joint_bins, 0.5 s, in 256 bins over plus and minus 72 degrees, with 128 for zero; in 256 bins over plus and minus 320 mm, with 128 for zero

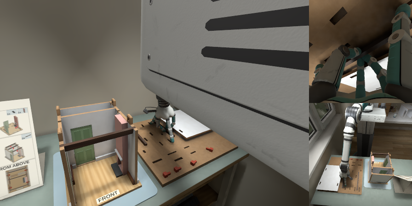R joints 11 88 58 -18 33 90, 668 -156 33, 2 -17 -99, 7 -98 17, 6, tips 0 -11 146, 99 -32 141, 6 9 146, -6 9 145, -102 -33 138. Torso joints 934. Base. Camera 58 258 469, 82 -45 -36, -46 -89 5

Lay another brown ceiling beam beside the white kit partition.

128 121 136 128 128 128 10 128 128 128 128 128 128 128 128 128 128 128 128 131 129 129 128 128 128 128
